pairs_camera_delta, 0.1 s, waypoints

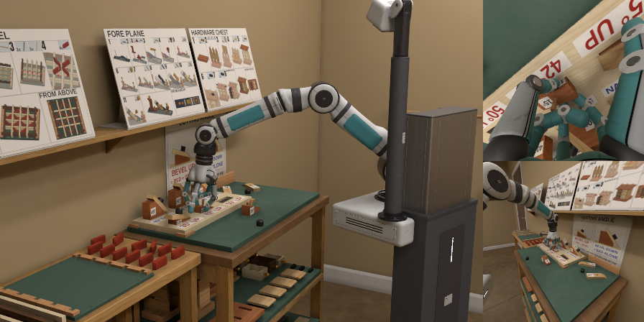R -144 155 2069, -10 98 18, -87 -18 46, 34, tips 0 -24 148, 109 -35 131, 15 21 146, -15 21 147, 20 6 93. Base. Camera 1473, 0 -98 -22

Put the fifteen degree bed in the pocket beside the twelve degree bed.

position x=+0 y=+4 z=+0 rotation rx=+0.2 ry=-0.1 rz=+0.5 grip=+9 thumb thumb_x=+0 thumb_y=-8 thumb_z=-3 index index_x=+2 index_y=-1 index_z=-2 middle middle_x=+4 middle_y=+2 middle_z=-2 ring ring_x=-4 ring_y=+3 ring_z=-1 little little_x=+0 little_y=+0 little_z=+0 | base forward=+0 left=+0 turn_left=+0.0
